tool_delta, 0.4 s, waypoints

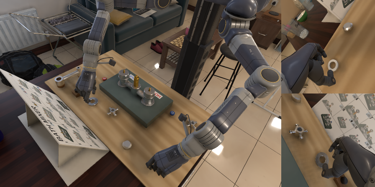R -191 663 578, 0 100 -1, -22 -1 -98, 25, tips 15 19 113, 16 74 112, 6 43 72, -10 40 64, -21 39 58. L 127 673 260, -1 100 0, 96 1 29, 27, tips 16 -18 106, 16 -76 108, 6 -44 74, -10 -40 66, -21 -39 59. Base. Camera 713, 5 73 68, 100 -7 0

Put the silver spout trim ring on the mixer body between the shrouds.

R500500504500500501510t500493499i500507500m500500502r500500502l500500502 L500500500500500500501t500500500i500500499m500500500r500500500l500500500 B500500500
